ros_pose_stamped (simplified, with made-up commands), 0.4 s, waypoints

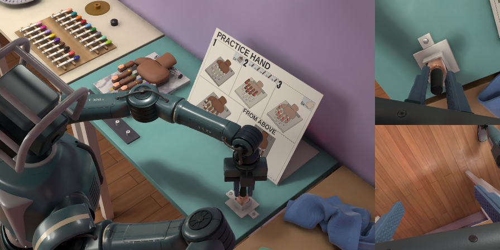R 57 -589 950, 0 0 -100, 0 100 0, 110. L 517 -125 841, 0 1 -100, 92 -40 -1, 26. Base. Camera 32 -912 2045, 27 65 -72, 91 -41 -3
right_pose: {position: {x: 0.0575, y: -0.5894, z: 0.9500}, orientation: {x: 0.000, y: -1.000, z: 0.000, w: 0.000}}
right_gripper: {position: 0.1100}
left_pose: {position: {x: 0.5168, y: -0.1251, z: 0.8408}, orientation: {x: -0.836, y: -0.549, z: -0.002, w: 0.004}}
left_gripper: {position: 0.0258}
base: {forward: 0.0000, left: 0.0000, turn_left: 0.000}

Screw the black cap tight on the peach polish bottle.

left_pose: {position: {x: 0.5168, y: -0.1249, z: 0.8408}, orientation: {x: -0.836, y: -0.549, z: -0.001, w: 0.004}}
left_gripper: {position: 0.0062}
base: {forward: -0.0002, left: 0.0002, turn_left: 0.000}
